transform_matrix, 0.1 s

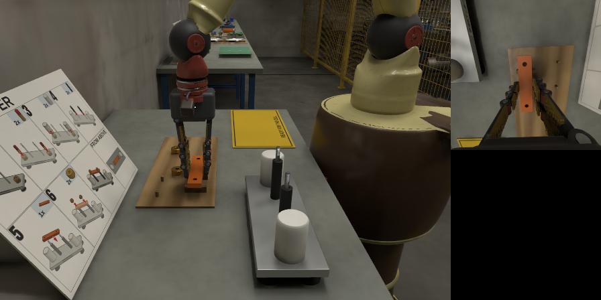R 560 17 58, -1 -1 -100, 94 -33 -1, 29. Camera 731 699 410, -30 -86 -41, -94 33 0
matrix: 0.332 0.943 -0.015 0.560 0.943 -0.332 -0.010 0.017 -0.014 -0.010 -1.000 0.058; gripper: 0.029

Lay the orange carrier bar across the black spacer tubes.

matrix: 0.332 0.943 -0.015 0.553 0.943 -0.332 -0.009 0.031 -0.013 -0.011 -1.000 0.105; gripper: 0.021
